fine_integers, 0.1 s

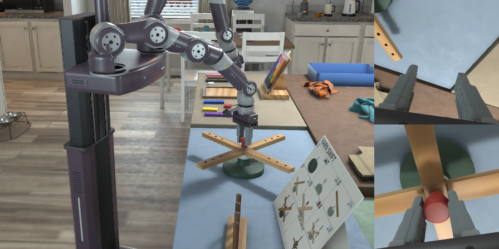R 471 146 131, 1 -1 -100, -83 56 -1, 33. L 387 379 309, 27 16 -95, -50 87 0, 54. Base. Camera 783 -1507 808, -30 89 -34, 95 32 0
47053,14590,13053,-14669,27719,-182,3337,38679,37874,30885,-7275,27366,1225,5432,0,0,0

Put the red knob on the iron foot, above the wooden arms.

47145,14597,12958,-7558,30397,-143,2380,38717,37873,30862,-7269,27370,1241,5432,18,8,-2
